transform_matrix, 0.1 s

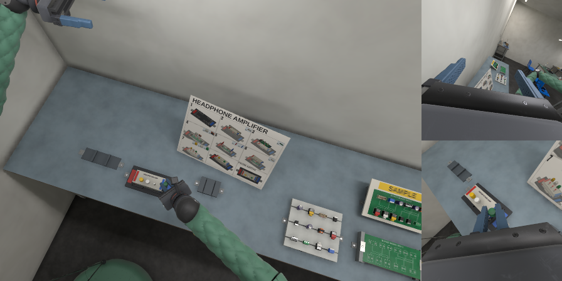R 615 -212 116, 46 61 -65, 80 -60 -1, 17. L 894 23 661, 15 -99 -7, -98 -16 14, 110. Camera 374 -404 1230, 39 5 -92, 26 -96 5
right matrix: 0.396 0.797 0.456 0.615 0.510 -0.603 0.613 -0.212 0.764 -0.010 -0.645 0.116; gripper: 0.017
left matrix: 0.150 -0.977 0.153 0.894 -0.049 -0.162 -0.986 0.023 0.987 0.140 -0.072 0.661; gripper: 0.110

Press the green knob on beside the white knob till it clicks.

right matrix: 0.386 0.804 0.452 0.617 0.510 -0.594 0.622 -0.168 0.769 -0.009 -0.639 0.105; gripper: 0.008
left matrix: 0.149 -0.977 0.153 0.894 -0.048 -0.162 -0.986 0.023 0.988 0.140 -0.071 0.660
